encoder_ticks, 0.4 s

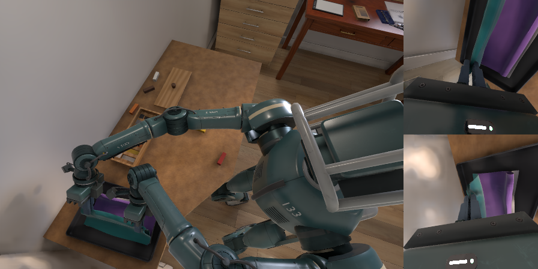R joints 82 18 -68 42 -85 69 -133, 695 -103 102, 29 53 -79, -38 -70 -61, 3. L joints 106 -14 -115 59 -89 98 -141, 534 -11 104, 27 52 -81, -39 -71 -59, 8. Torso joints 294. Base. Camera 374 65 808, -15 -46 -88, -97 24 5
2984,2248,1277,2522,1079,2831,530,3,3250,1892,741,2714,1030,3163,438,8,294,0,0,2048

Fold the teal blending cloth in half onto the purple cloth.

2964,2288,1268,2569,1073,2838,538,4,3223,1864,744,2698,1032,3153,460,5,294,0,0,2048
